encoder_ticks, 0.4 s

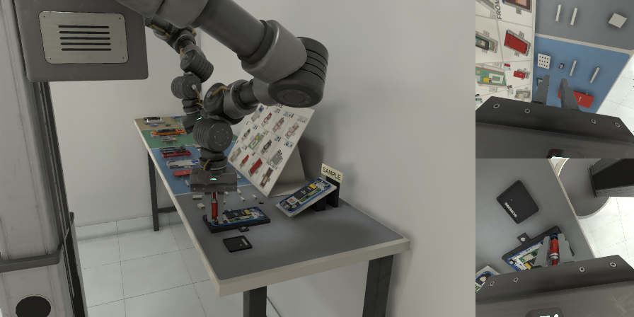R joints 63 -8 -117 100 -72 -30 123, 277 11 40, 0 0 -100, -97 23 0, 15. L joints 75 58 -122 136 -54 -57 -114, 338 348 133, 35 5 -94, -94 1 -35, 22. Torso joints 937. Base. Camera 106 -773 430, 27 92 -29, 96 -28 0
2770,1955,714,3185,1228,1708,3451,15,2900,2706,656,3599,1429,1398,750,22,937,0,0,2048

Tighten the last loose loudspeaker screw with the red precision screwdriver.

2748,1968,742,3179,1204,1692,3890,0,2901,2706,656,3599,1428,1399,750,22,936,0,0,2048
